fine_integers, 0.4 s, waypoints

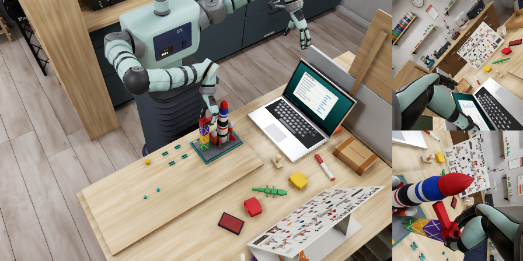R 431 -80 232, -8 -45 -89, 100 -2 -8, 26, tips 13 17 105, 18 55 106, 4 55 105. L 438 340 440, 0 0 -100, -100 0 0, 81, tips 13 10 103, 18 -89 104, 3 -90 105. Base. Camera 1097 -550 1254, -51 32 -80, 56 83 -2
43149,-7951,23225,19984,19911,-5607,2608,1301,1660,10461,1781,5543,10575,370,5513,10533,43756,33997,43981,22211,-22193,-39,8060,1271,1032,10331,1783,-8903,10426,343,-8952,10525,0,0,0

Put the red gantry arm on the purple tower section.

43134,-7918,23364,19985,19913,-5605,3396,1288,1183,10467,1782,6128,10584,372,6084,10543,43761,34020,43971,22218,-22201,-57,8060,1270,1030,10332,1784,-8902,10426,343,-8952,10525,2,-8,2
